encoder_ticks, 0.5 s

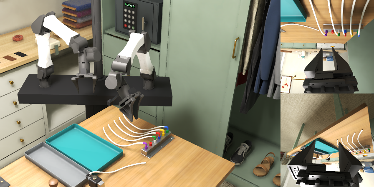R joints 59 2 111 46 114 50, 266 -33 124, 51 6 -86, -8 100 3, 75. L joints 20 31 75 50 134 64, 546 216 148, 52 54 -66, -78 62 -11, 31. Camera 1878 222 1056, -86 1 -50, 0 100 2
2715,2069,3317,2574,3340,2622,75,2277,2399,2896,2615,3569,2781,31

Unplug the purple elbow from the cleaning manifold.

2715,2069,3317,2574,3340,2622,75,2239,2504,2895,2487,3611,2768,31
